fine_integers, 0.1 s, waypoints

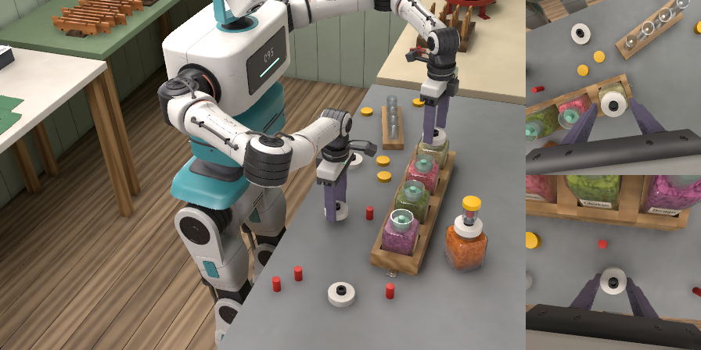R 353 -81 38, 0 0 -100, 2 -100 0, 58. L 518 204 135, 0 0 -100, 13 99 0, 74. Base. Camera 825 -1224 1096, -41 68 -61, 89 46 -8
35277,-8067,3825,-31402,-276,21,5796,51776,20361,13475,2091,31344,7,7436,0,0,0

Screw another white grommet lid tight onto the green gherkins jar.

36851,-7204,7656,-31594,-1689,7,4812,51345,20150,15170,1909,31364,17,7436,-2,-1,6
